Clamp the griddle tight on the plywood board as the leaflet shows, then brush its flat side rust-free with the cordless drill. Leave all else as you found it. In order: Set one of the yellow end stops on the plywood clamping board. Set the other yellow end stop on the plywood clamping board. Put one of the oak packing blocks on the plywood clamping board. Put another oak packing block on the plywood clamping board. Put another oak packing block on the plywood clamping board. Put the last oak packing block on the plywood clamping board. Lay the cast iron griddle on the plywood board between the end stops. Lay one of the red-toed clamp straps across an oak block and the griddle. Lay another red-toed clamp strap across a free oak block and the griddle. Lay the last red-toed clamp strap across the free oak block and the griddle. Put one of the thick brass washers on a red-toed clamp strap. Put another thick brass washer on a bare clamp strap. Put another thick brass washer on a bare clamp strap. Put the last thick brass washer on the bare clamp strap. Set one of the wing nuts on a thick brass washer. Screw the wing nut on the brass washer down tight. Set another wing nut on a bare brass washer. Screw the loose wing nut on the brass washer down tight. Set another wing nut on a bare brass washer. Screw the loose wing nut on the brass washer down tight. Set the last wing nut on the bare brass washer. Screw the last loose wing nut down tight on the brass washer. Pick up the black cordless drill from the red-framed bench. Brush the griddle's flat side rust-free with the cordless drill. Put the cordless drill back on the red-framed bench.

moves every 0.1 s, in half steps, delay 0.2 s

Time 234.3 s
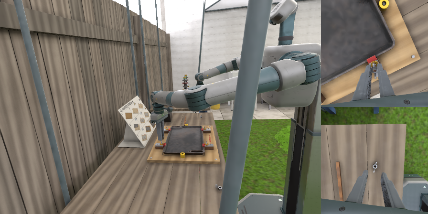C516 R581626665500600500594500466034e664536668 L492632523500600500450500413016e538552452

L503512495
L504514497
L502514498
L502514498e502504512
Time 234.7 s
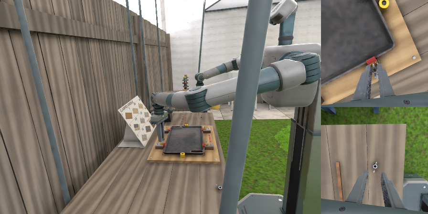C516 R581626665500600500594500466034e664536668 L492633523500600500450500413016e538553452

L502516498e502502510
L502498498e501502506
hold
hold
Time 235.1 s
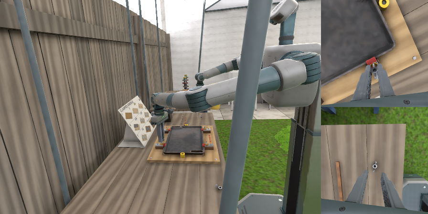C516 R582626665500600500594500466034e664536668 L492634523500600500450500414016e538553452

hold
hold
hold
hold
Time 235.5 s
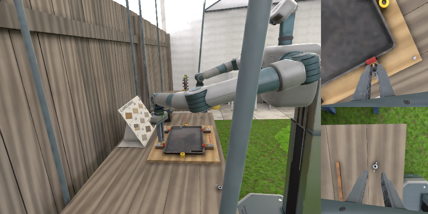C516 R581626665500600500594500466034e664536668 L492634523500600500450500413016e538554452

L502500500
L504502499
L504506499
L504510499
L504514499
L502498498
hold
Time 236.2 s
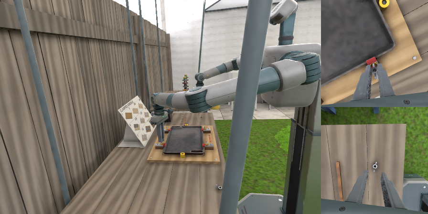C516 R582626665500600500594500466034e664536668 L492634523500600500450500413016e539554452

hold
hold
hold
hold
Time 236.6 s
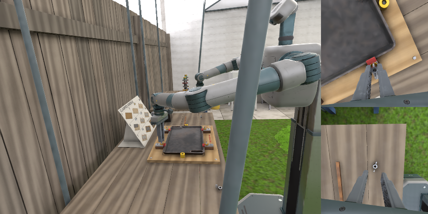C516 R581626665500600500594500467034e664536668 L492634523500600500450500413016e539554452

L504498499
hold
L504502501
L504504499
L504508499
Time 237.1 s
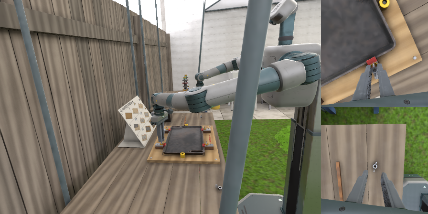C516 R581626665500600500594500466034e664536668 L492634523500600500450500413016e539554452

L504512497
L504514497
L504512497
L504510497
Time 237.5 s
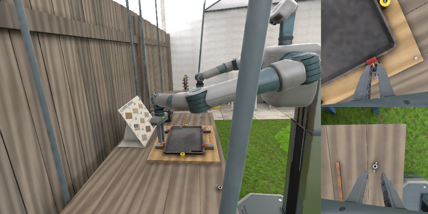C516 R581626665500600500594500466034e664536668 L492636523500600500450500413016e539555452

hold
hold
L504498497
hold
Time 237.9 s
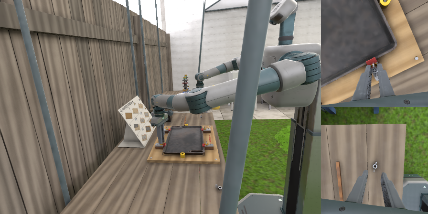C516 R582626665500600500594500466034e664536668 L492637523500600500450500413016e539555453

hold
hold
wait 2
L506498497500546500500
L506498497500592500500
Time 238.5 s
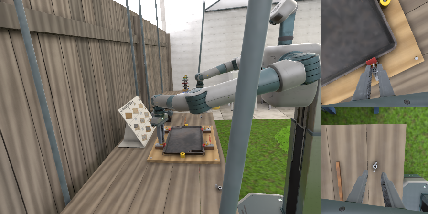C516 R581626665500600500594500466034e664536668 L492637523500600500450500413016e539556453

L506498497500628500500
L506498497500636500524e498490509
L506498497500604500500
hold
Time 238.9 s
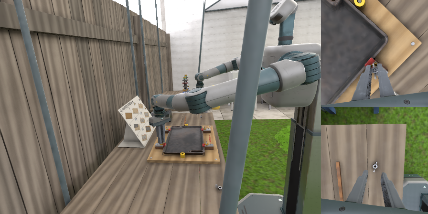C516 R581626665500600500594500466034e664536668 L492637523500600500417500445017e539555452

L500496498500526500500
L502496498
L506488501
L513482504500498500500
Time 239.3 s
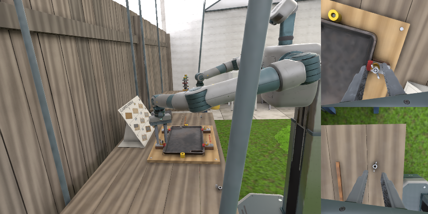C516 R581626665500600500594500466034e664536668 L492637523500600500403500478040e539554453

L514482522500490500500
L513488538500482500500
L517494548500476500500
L526496542500472500500
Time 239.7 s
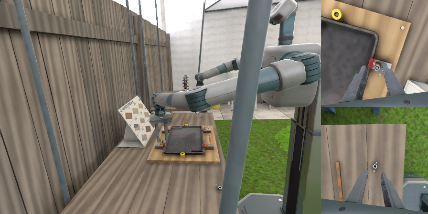C516 R582626665500600500594500466034e664536668 L494634526500600500403500474040e539553454

L541498525500472500500
L549498503500470500500
L547498481500470500500
L540498462500470498500
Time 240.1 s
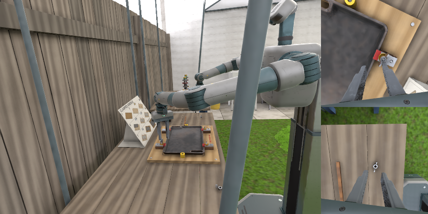C516 R581626665500600500594500467034e664536668 L497634531500600500408499462040e539553457

L522498451502470498500
L507500450502470498500e498500456
L484500458500470498500
L469498473500470500500
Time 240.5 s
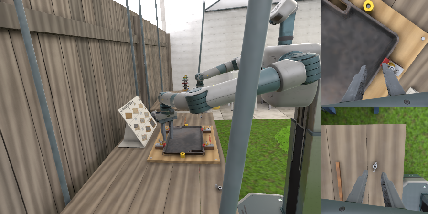C516 R582626665500600500594500466034e664536668 L502634526500600500415500447040e539555451

L456498494500470500500
L449498511500470500500
L449498530500470500500
L458498546500472500500
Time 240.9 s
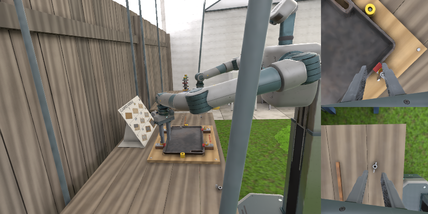C516 R582626665500600500594500466034e664536668 L498635522500600500425500434040e538554448

L473498554500472502500
L496498554500472502500
L520498541500472502500
L540498527502472502500
